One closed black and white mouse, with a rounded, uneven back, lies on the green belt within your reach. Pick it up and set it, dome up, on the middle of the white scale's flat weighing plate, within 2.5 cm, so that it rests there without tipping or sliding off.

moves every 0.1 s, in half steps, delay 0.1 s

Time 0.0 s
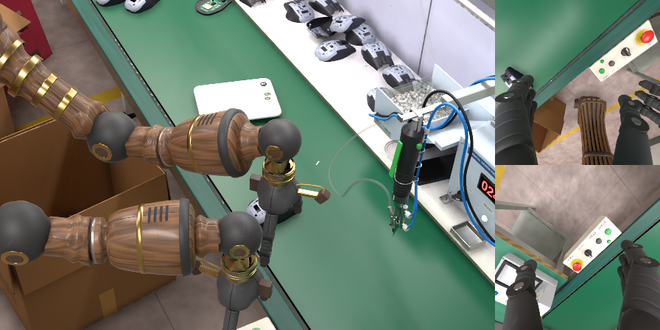C543 R494794458500600500531500595126t500425645i523574647m500574647r477574647e409729452 L511786506500600500469500405126t500576645i523426647m500426647r477426647e432748532

hold
L500500513500504500500
L500502534500512500500
L500506556500520500500
L502508578500528500500
L501510588500532500500
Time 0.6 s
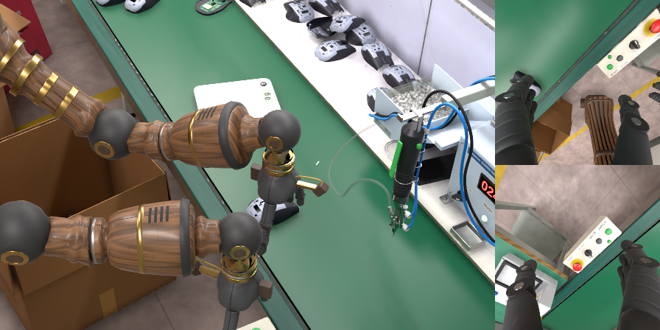C543 R494794458500600500531500595126t500425645i523574647m500574647r477574647e409728452 L511787518500600500455500411126t500576645i523426647m500426647r477426647e432752540

R498498501 L501510589500532500500
L501510589500530500500
L501510588500530500500
L501510588500532500500
L501510589500532500500
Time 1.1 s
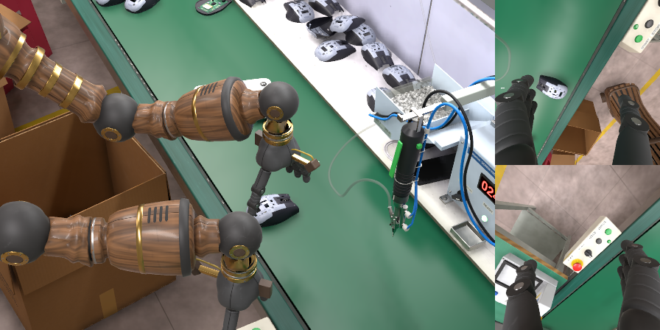C543 R494794458500600500531500595126t500425645i523574647m500574647r477574647e408729452 L512790542500600500430500429126t500576645i523426647m500426647r477426647e431755558

L501510589500532500500
L501510588500530500500
L501508576500526500500
L502504560500522500500
L501504540500514500500
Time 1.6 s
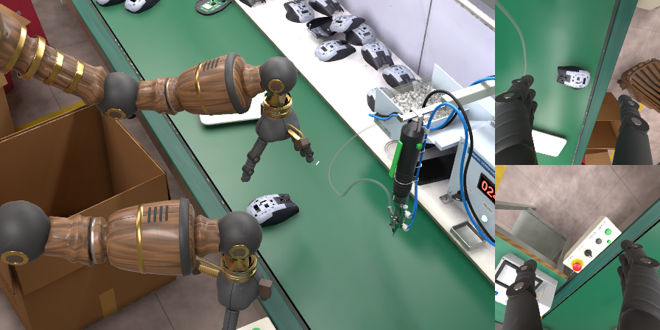C543 R494794458500600500531500595126t500425645i523574647m500574647r477574647e408729452 L512793564500600500413500450126t500576645i523426647m500426647r477426647e429754573

L499502521502508499500
L498500510
L498500505
L499500503500500500500
hold
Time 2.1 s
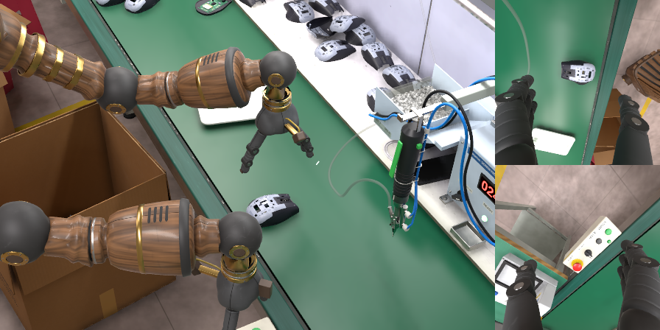C543 R494794458500600500531500595126t500425645i523574647m500574647r477574647e408729452 L512793568500600500411500454126t500576645i523426647m500426647r477426647e429754575

hold
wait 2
L499498498
hold
hold
R500498500
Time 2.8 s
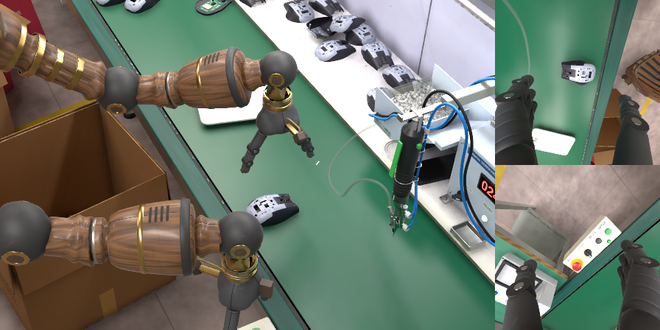C543 R494794457500600500531500595126t500425645i523574647m500574647r477574647e409729452 L513793567500600500411500454126t500576645i523426647m500426647r477426647e429754575

R496498500
R496496500
R498498501500500500500 L498498501
R503500501
hold
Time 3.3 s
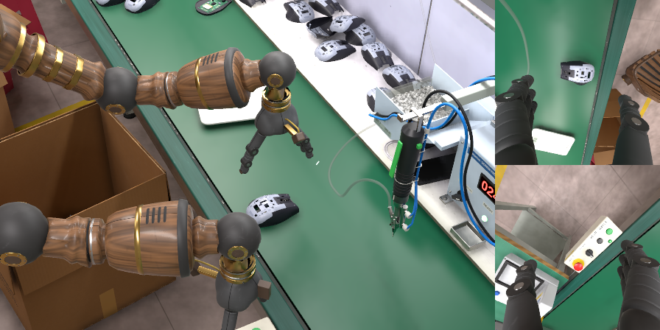C543 R494794457500600500532500595126t500425645i523574647m500574647r477574647e408729452 L512793567500600500411500454126t500576645i523426647m500426647r477426647e429754575

hold
hold
R492494484 L500518496500502500500
R490490467 L501540493
R487490453 L501560493
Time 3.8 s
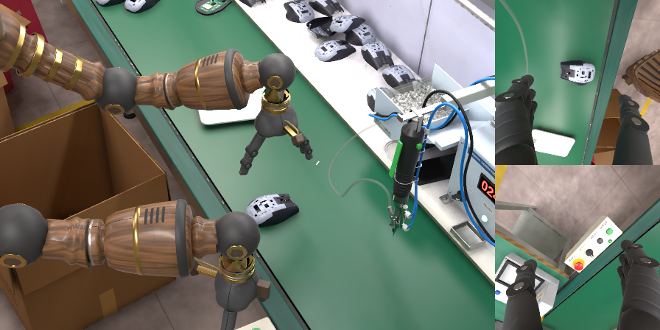C543 R492793453500600500532500595126t500425645i523574647m500574647r477574647e407733452 L512799567500600500411500454126t500576645i523426647m500426647r477426647e428755575

R482484444 L500572496500502500500
R478482441 L498578496
R479482443 L496576497500502500500
R482486453 L496562500
R487490466 L497546499
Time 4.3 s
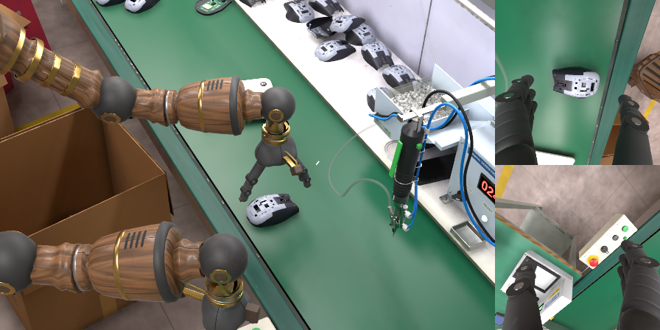C543 R487789438500600500532500595126t500425645i523574647m500574647r477574647e403742446 L511819566499600500410499456126t500576645i523426647m500426647r477426647e426758571

R492494480 L499528498499502498500
R494496489 L499514498
L500506500
R499498498
hold
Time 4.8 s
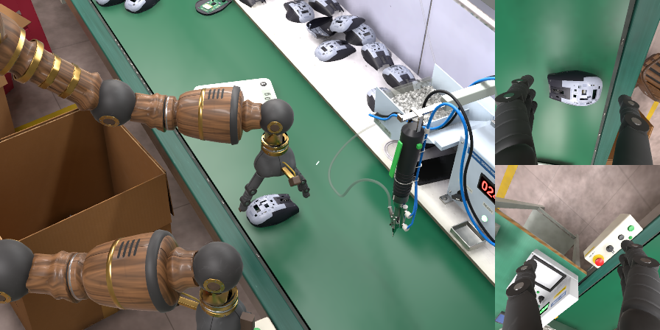C543 R487788436500600500532500595126t500425645i523574647m500574647r477574647e402743445 L512822566500600500410500456126t500576645i523426647m500426647r477426647e426758570

hold
hold
hold
hold
R499498503 L497498504
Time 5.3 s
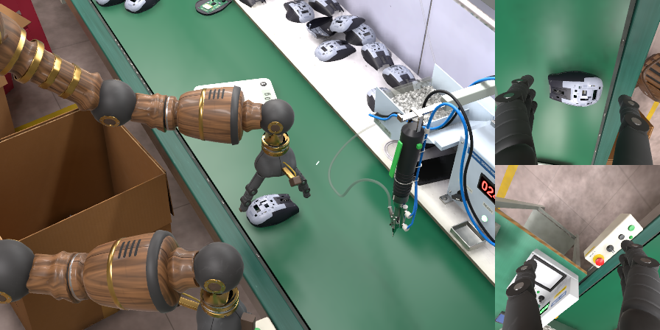C543 R487788436500600500532500595126t500425645i523574647m500574647r477574647e402743445 L512822566500600500410500456126t500576645i523426647m500426647r477426647e426758570

hold
R497498504 L497500504
R496498502 L495500503
R495496503
R496496500 L497498499
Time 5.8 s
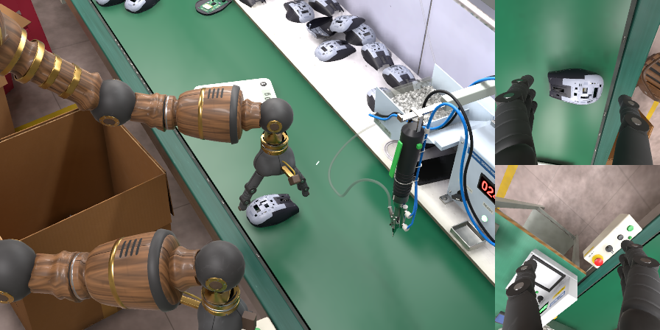C543 R487787437500600500531500595126t500425645i523574647m500574647r477574647e402743446 L511822567500600500410500456126t500576645i523426647m500426647r477426647e425759571

R498500496 L498520505502498499500
R502502495 L495548516
L496554513500498500500
L499544507
L499530503
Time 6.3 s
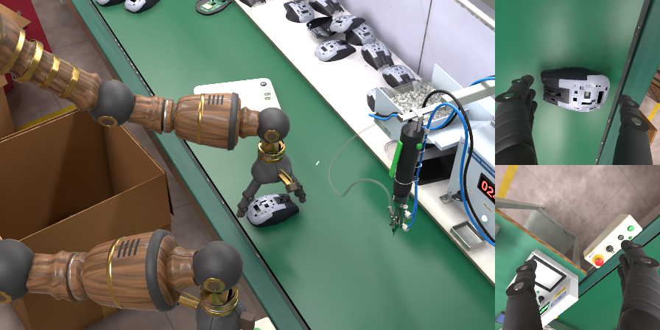C543 R487788436500600500532500595126t500425645i523574647m500574647r477574647e402743445 L510834570500600500411500455126t500576645i523426647m500426647r477426647e426759570

L498520501t500497500i500503500m500503500r500503500
L500510500t500495500i500505500m500505500r500505500
L498504501t500495500i500505500m500505500r500505500
R496498500 Lt500496500i500504500m500504500r500504500
R499496503 Lt500496500i500505500m500505500r500505500
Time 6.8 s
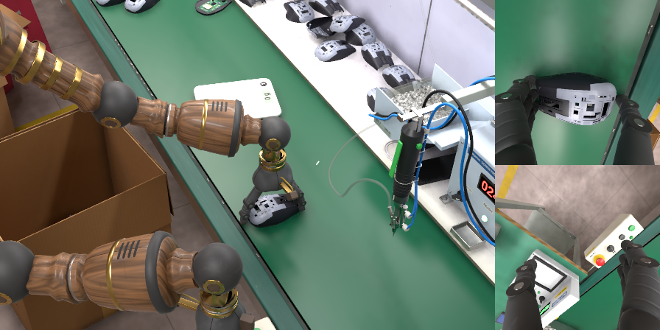C543 R486788436500600500532500595126t500425645i523574647m500574647r477574647e402744445 L510836569500600500411500455121t500570645i523431647m500431647r477432647e426759569

R503498505 L497498504i500505500m500505500
L500502500t500497500i500505500m500504500r500504500
R503500501 Lt500499501i500501500m500500501r500501500
Lt500491503i500503501m500503501r500503501
L498498501t500483504i500505502m500506502r500505502
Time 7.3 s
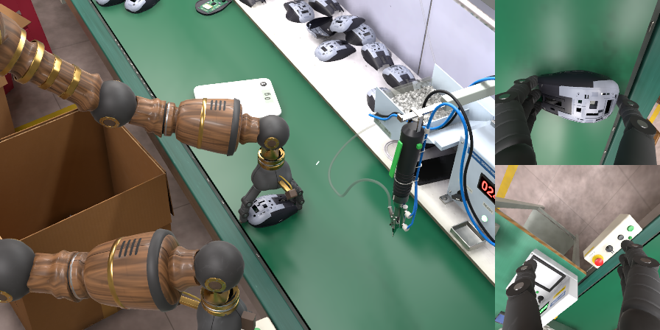C543 R487788437500600500531500595126t500425645i523574647m500574647r477574647e402743445 L510836570500600500411500454118t500570645i523435646m500434647r477435647e426759570

L501498497t500481504i500508502m500509502r500508502
R500500500 L501500497t500482503i500510502m500510502r500510502
Lm500511502
R502500499 L502500499
Li500510502
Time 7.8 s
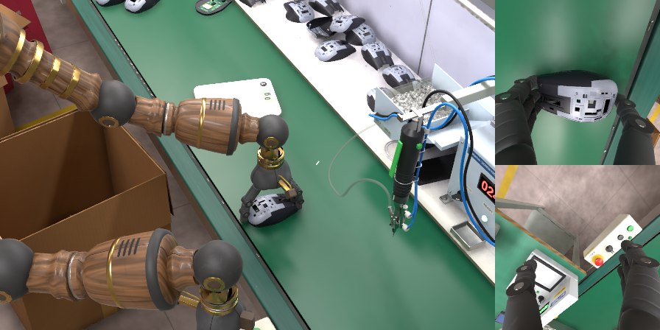C543 R487788436500600500532500595126t500425645i523574647m500574647r477574647e402743445 L510836570500600500411500455115t500567646i523435647m500435647r477436647e426758570

hold
hold
R498500501
L498500501
L498492501
R500498500 L498480501
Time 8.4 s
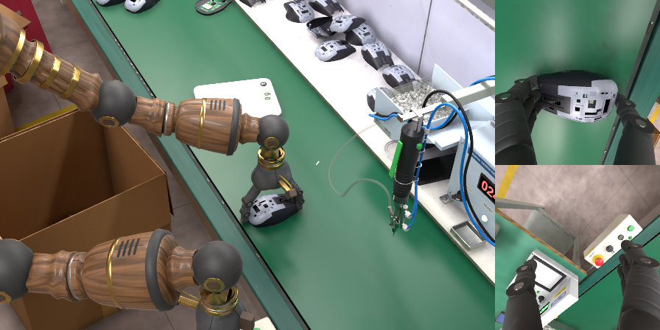C543 R486788436500600500532500595126t500425645i523574647m500574647r477574647e402743445 L510835570500600500411500455114t500567646i523435647m500435647r477436647e426759570

L498460501498500501500
L499442503
L496430518
L490422537500502500500
L484434560500506500500
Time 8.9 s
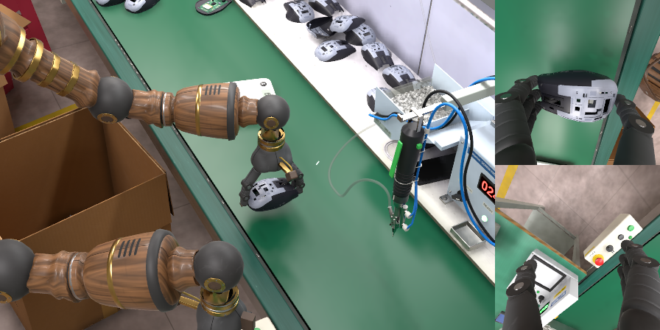C543 R487788436500600500532500595126t500425645i523574647m500574647r477574647e402743445 L509819574501600500411500455114t500567646i523435647m500435647r477436647e423759577

R498500501 L478454579499508503500
L476470592499508503500
L475478594500510500500
L475480594500510500500
L478480592500510500500
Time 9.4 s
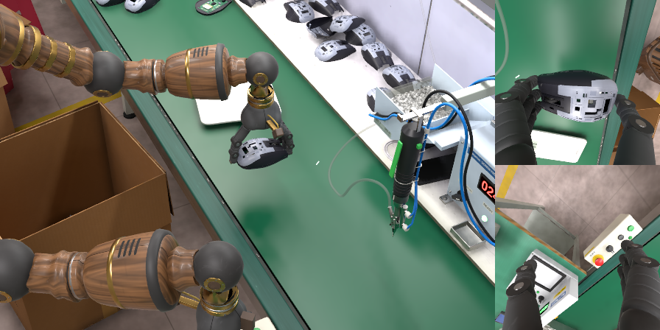C543 R487788436500600500532500595126t500425645i523574647m500574647r477574647e402743445 L502810601500600500407500464114t500567646i523435647m500435647r477436647e417755597

L478480592500510500500
L476480592500508500500
L475480594500508500500
R498498501 L475480594500508500500
L476480593500510500500
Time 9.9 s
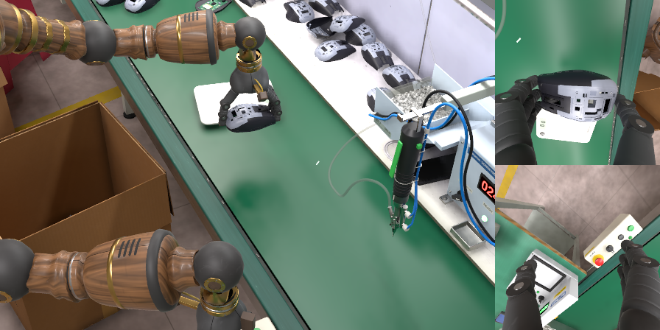C543 R487788436500600500532500595126t500425645i523574647m500574647r477574647e402743445 L496805624500600500404500472114t500567646i523435647m500435647r477436647e411746613

L476480592500510500500
L476482592500508500500
L476480593501508502500
L476480593501510502500
L476480592502510499500
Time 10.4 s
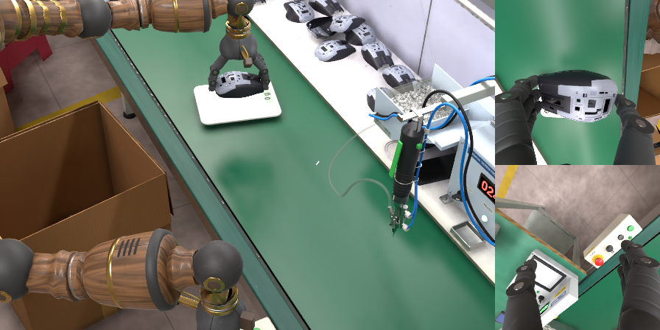C543 R487788436500600500532500595126t500425645i523574647m500574647r477574647e402743445 L489800653499600499402499482114t500567646i523435647m500436647r477436647e409736621

L478482584
L481482571
L487488552
L492492536
L494496519
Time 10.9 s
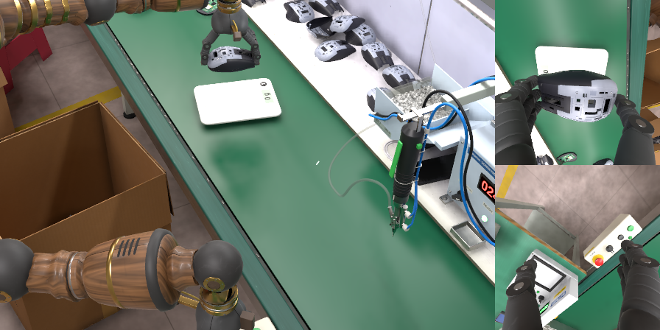C543 R487788436500600500532500595126t500425645i523574647m500574647r477574647e402743445 L485797668500600500401500483114t500567646i523435647m500436647r477436647e413729621

L497496508
hold
L495498503500500500500
R494496501 L495498503
R498498496 L502498499
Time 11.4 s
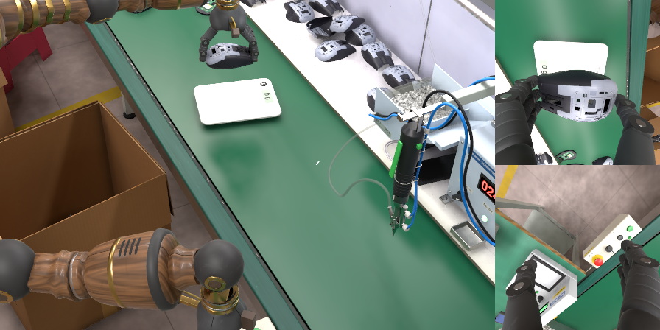C543 R486787437500600500531500595126t500425645i523574647m500574647r477574647e402744446 L483796670500600500401500483114t500567646i523435647m500436647r477436647e413729622

L506498495
L506498495
R501500497
hold
R497502504 L495502503
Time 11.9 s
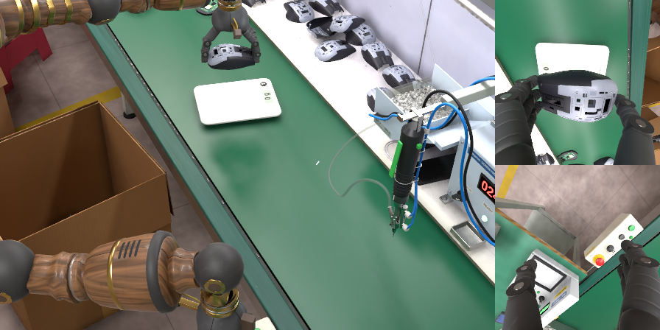C543 R486788436500600500532500595126t500425645i523574647m500574647r477574647e402743445 L485796669500600500401500484114t500567646i523435647m500436647r477436647e414729621

R500516504e501516502 L495516503e498516501
R501532502e501534502 L498532501e498532501
R502542499e500542500 L501542502e502540499
R503550501e500542500 L501548502e504540495
R498546501e498542501 L500544500e503540496
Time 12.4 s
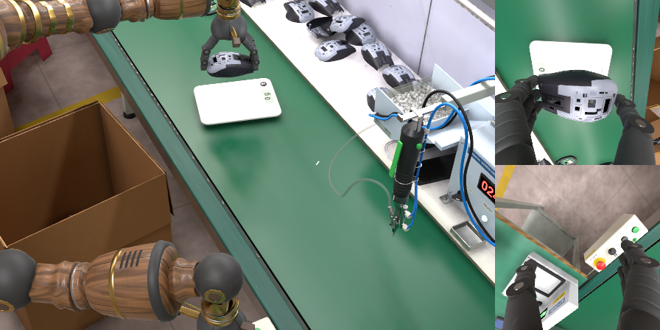C543 R487798436500600500532500595126t500425645i523574647m500574647r477574647e402751445 L484806669500600500401500483114t500567646i523435647m500436647r477436647e415737620

R497538499e498540501 L499536498e500538500
R499534498e500538500 L499534498e500538500
R499536498e500540500 L500538500e500538500
R498538501e498542501 L500538500e498540501
R498538501e498542501 L498538501e498540501
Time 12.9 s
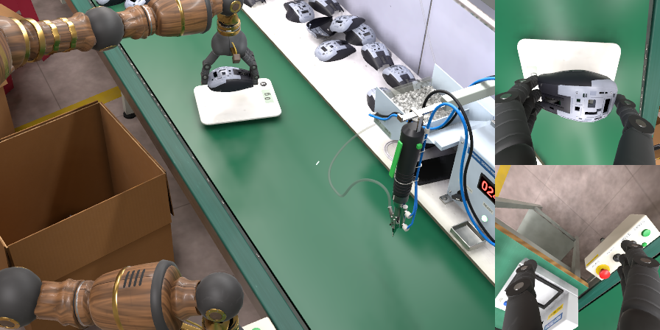C543 R487810437500600500532500595126t500425645i523574647m500574647r477574647e402763445 L484818669500600500401500483114t500567646i523435647m500436647r477436647e415748620

R498540501e498542501 L498538501e500540500
R497538499e500542500 L499538498e500540500
R499536498e500540500 L499536498e498538501
R500528500e500536500 L498528501e497536504
R499516498e501528502 L500516500e496526505
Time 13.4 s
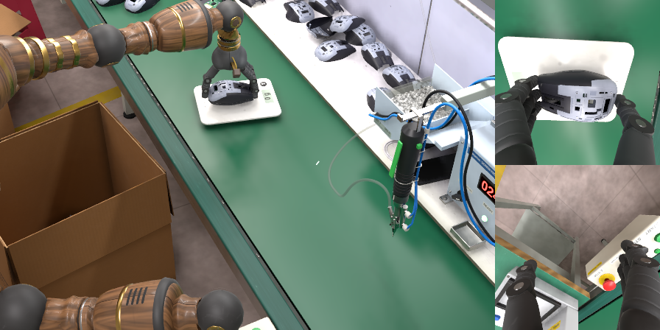C543 R487819436500600500532500595126t500425645i523574647m500574647r477574647e402774445 L484828670500600500401500483114t500567646i523435647m500436647r477436647e414759621

hold
R500500500 L498496501
R498500501 L496496500
hold
hold
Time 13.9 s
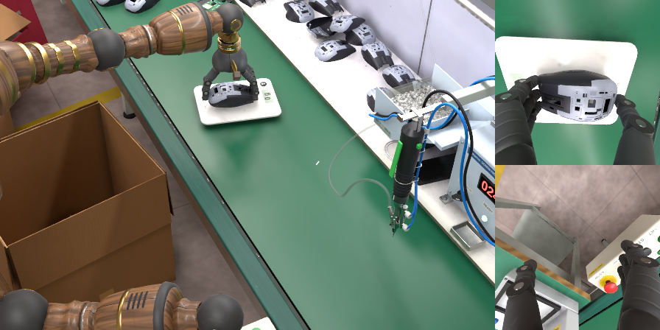C543 R486819436500600500532500595126t500425645i523574647m500574647r477574647e402775445 L484828669500600500401500483114t500567646i523435647m500436647r477436647e414760621

L500508500
L500516500
R498498501 L499516498
L500510500
R501500502 L496506502
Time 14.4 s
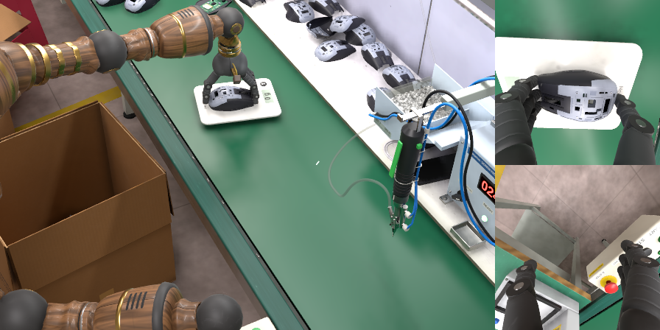C543 R486819436500600500532500595126t500425645i523574647m500574647r477574647e402775445 L485831669500600500401500483114t500567646i523435647m500435647r477436647e415761620

hold
L498502501
hold
hold
Lt500488502i500508501m500508501r500507501
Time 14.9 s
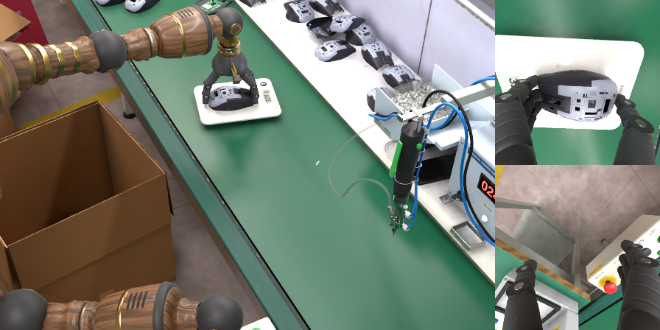C543 R487820436500600500532500595126t500425645i523574647m500574647r477574647e402775445 L485831669501600500401500483114t500567646i523435647m500436647r477436647e415761620

R498500501 Lt500496501i500503501m500503501r500502501
Lt500501500i500499500m500499500r500499500
L499502498t500502500i500497500m500497500r500497500
R501500497 L503494496t500503500i500497500m500497500r500497500
L504480495t500504500i500496500m500496500r500496500
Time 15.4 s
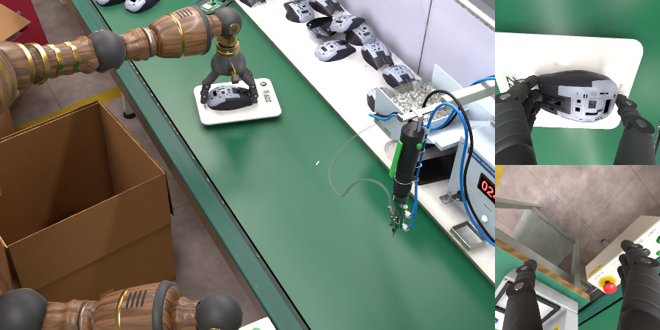C543 R486820437500600500532500595126t500425645i523574647m500574647r477574647e402775445 L484831670500600500401500483120t500570645i523433647m500433647r477433647e415761620

L501446497t500505500i500494500m500494500r500494500
L495414496r500495500
R497496499 L487406493i500497500m500497500
L483418489t500501500r500499500
L487448489498500501500
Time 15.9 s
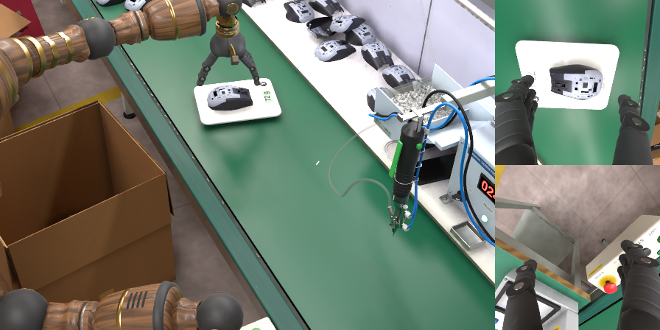C543 R486819436500600500532500595126t500425645i523574647m500574647r477574647e402775445 L482810667500600501401500483126t500576645i523426646m500426647r477426647e406754629

R501500502 L493476495
L497492499
hold
L497498499
R499500498
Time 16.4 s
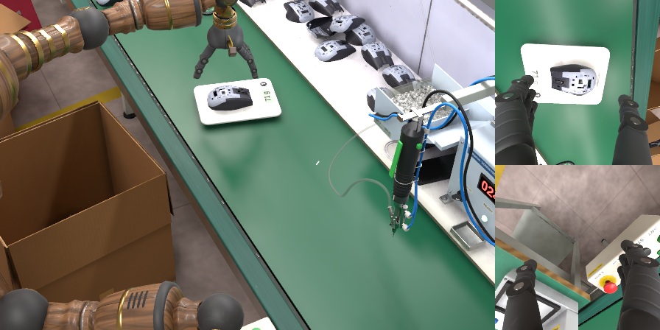C543 R487819436500600500532500595126t500425645i523574647m500574647r477574647e402775445 L482808667500600500401500483126t500576645i523426646m500426647r477426647e404752631

hold
hold
hold
L502500499
hold
hold
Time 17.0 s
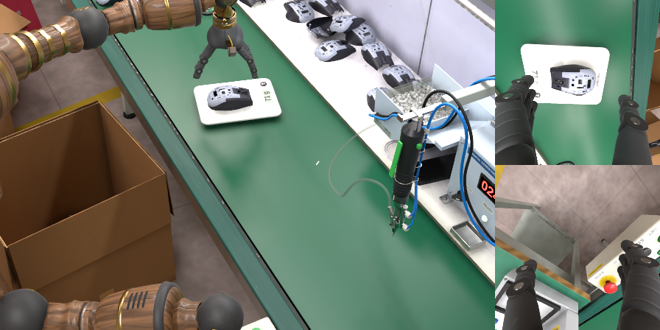C543 R487820436500600500532500595126t500425645i523574647m500574647r477574647e402775445 L482808667500600500401500483126t500576645i523426646m500426647r477426647e404752631

hold
R498498501
hold
R498498501
hold
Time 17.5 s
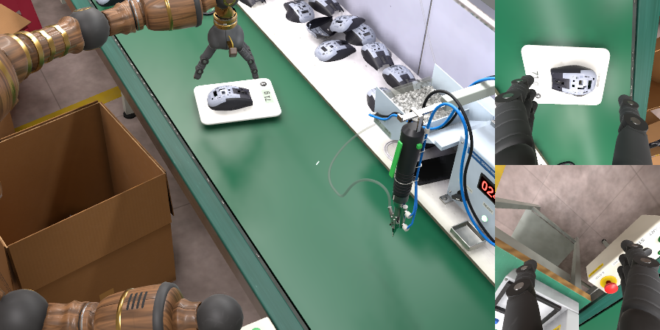C543 R486819436500600500532500595126t500425645i523574647m500574647r477574647e402775445 L482808666500600500401500483126t500576645i523426646m500426647r477426647e404752631

R501500502
hold
L500500500
R500498500
hold
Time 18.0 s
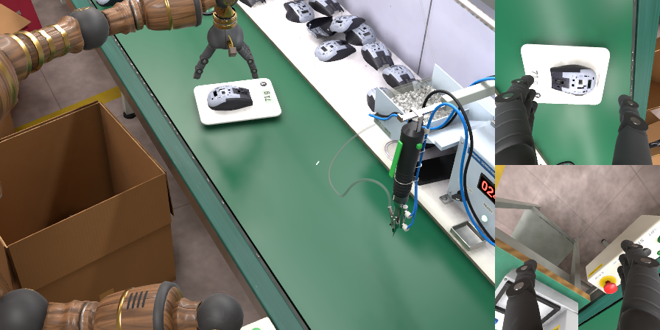C543 R487820436500600500532500595126t500425645i523574647m500574647r477574647e402775445 L482808667500600500401500483126t500576645i523426646m500426647r477426647e404752631

hold
hold
hold
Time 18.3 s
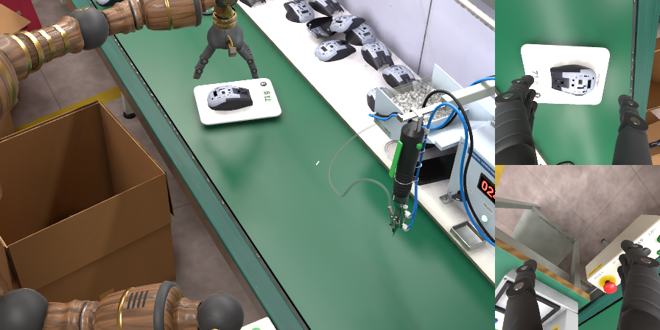C543 R487820437500600500532500595126t500425645i523574647m500574647r477574647e402775445 L482808667500600500401500483126t500576645i523426646m500426647r477426647e404752631

hold
hold
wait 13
R497498499 L499498498
hold
R498500496
done
